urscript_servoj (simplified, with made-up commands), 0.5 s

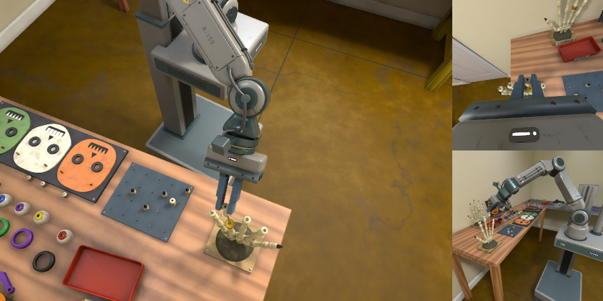R joints 98 35 63 103 -87 45 -84, 393 -540 259, 18 -70 -69, -98 -10 -15, 15. Torso joints 489. Base. Camera 474 -728 871, -20 43 -88, 88 48 3
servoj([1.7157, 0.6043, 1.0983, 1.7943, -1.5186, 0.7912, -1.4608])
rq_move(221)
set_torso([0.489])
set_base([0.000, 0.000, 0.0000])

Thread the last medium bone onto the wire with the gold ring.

servoj([1.6381, 0.6851, 1.0096, 1.8451, -1.7020, 0.7818, -1.2755])
rq_move(254)
set_torso([0.490])
